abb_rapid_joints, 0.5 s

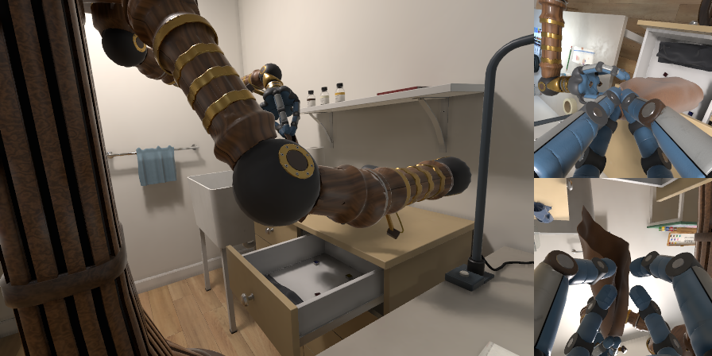R joints 80 36 -87 84 108 -103 -143, 493 -238 288, -32 90 -30, -74 -4 67, 31, tips 0 -25 178, 25 0 178, 0 26 178, -25 0 178. L joints 42 77 -96 123 -79 54 -143, 469 -87 482, -25 -66 -71, -83 52 -19, 0, tips 0 6 182, 11 -3 184, 2 -13 184, -12 0 182. Torso joints 462. Base. Camera 0 -781 494, 48 86 -18, 86 -50 -7
T_ROB_R: MoveAbsJ [80.0,36.4,-87.0,84.3,107.6,-103.5,-142.7], vmax, fine, tool0;
T_ROB_R: g_MoveTo 31.4;
T_ROB_R: Set_thumb [0.0,-25.2,178.0];
T_ROB_R: Set_index [24.8,0.0,178.1];
T_ROB_R: Set_middle [0.0,25.8,177.9];
T_ROB_R: Set_ring [-24.6,0.0,178.4];
T_ROB_L: MoveAbsJ [42.1,76.8,-96.2,122.7,-79.2,54.2,-143.3], vmax, fine, tool0;
T_ROB_L: g_MoveTo 0.0;
T_ROB_L: Set_thumb [0.0,6.4,181.7];
T_ROB_L: Set_index [11.3,-2.7,184.2];
T_ROB_L: Set_middle [1.7,-13.0,183.8];
T_ROB_L: Set_ring [-12.0,-0.4,182.1];
Set_torso [462.5];
Set_base [0.0,0.0,0.0];

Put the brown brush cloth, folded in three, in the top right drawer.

T_ROB_R: MoveAbsJ [83.2,35.9,-93.3,86.9,110.1,-100.5,-142.6], vmax, fine, tool0;
T_ROB_R: g_MoveTo 29.6;
T_ROB_R: Set_thumb [0.0,-25.1,179.4];
T_ROB_R: Set_index [24.9,0.0,179.0];
T_ROB_R: Set_middle [0.0,24.6,178.7];
T_ROB_R: Set_ring [-24.4,0.0,179.0];
T_ROB_L: MoveAbsJ [42.1,76.7,-96.2,122.6,-79.2,54.1,-143.4], vmax, fine, tool0;
T_ROB_L: Set_thumb [0.0,-10.7,172.2];
T_ROB_L: Set_index [-17.8,0.2,168.1];
T_ROB_L: Set_middle [0.0,15.2,167.2];
T_ROB_L: Set_ring [13.1,0.1,166.3];
